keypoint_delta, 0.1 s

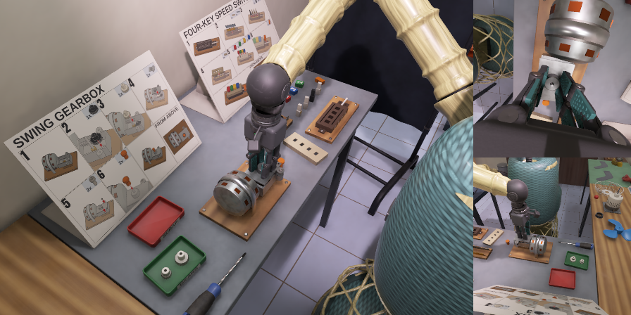R 64 657 614, 1 100 0, -77 0 64, 24. Camera 761, 0 72 70, 100 0 0

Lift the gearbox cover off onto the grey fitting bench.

R500492499493500506507500495
